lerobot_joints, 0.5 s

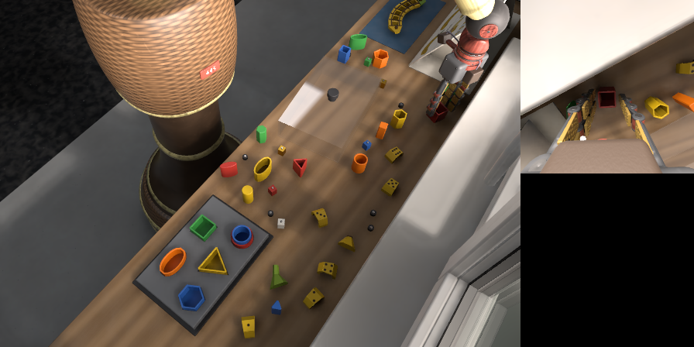R joints -36 64 23 51 0 42 52, 630 434 807, 0 -1 -100, -27 -96 1, 48. Torso joints 372. Base. Camera 859 -409 1684, -39 34 -85, 68 74 -2
{"j1.pos": -35.9, "j2.pos": 64.3, "j3.pos": 23.0, "j4.pos": 50.6, "j5.pos": -0.2, "j6.pos": 42.0, "j7.pos": 51.6, "grip.pos": 36, "t1.pos": 372.3, "forward.pos": 0.0, "left.pos": 0.0, "turn_left.pos": 0.0}

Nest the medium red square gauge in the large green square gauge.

{"j1.pos": -35.9, "j2.pos": 64.5, "j3.pos": 22.9, "j4.pos": 50.5, "j5.pos": -0.2, "j6.pos": 41.9, "j7.pos": 51.6, "grip.pos": 6, "t1.pos": 372.3, "forward.pos": 0.0, "left.pos": 0.0, "turn_left.pos": 0.0}
